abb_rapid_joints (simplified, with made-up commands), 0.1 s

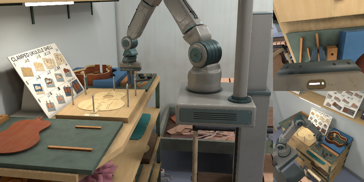R joints 40 34 11 116 -12 32 69, 447 -234 910, 0 0 -100, 100 0 0, 6. Torso joints 564. Base. Camera 81 1357 1346, 20 -94 -28, -98 -20 -4
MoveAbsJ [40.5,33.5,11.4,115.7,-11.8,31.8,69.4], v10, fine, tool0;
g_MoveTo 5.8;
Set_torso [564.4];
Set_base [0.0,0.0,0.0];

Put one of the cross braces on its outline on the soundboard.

MoveAbsJ [40.6,32.9,11.6,115.8,-11.6,32.4,69.1], v30, fine, tool0;
g_MoveTo 0.3;
Set_base [-0.1,0.0,0.0];
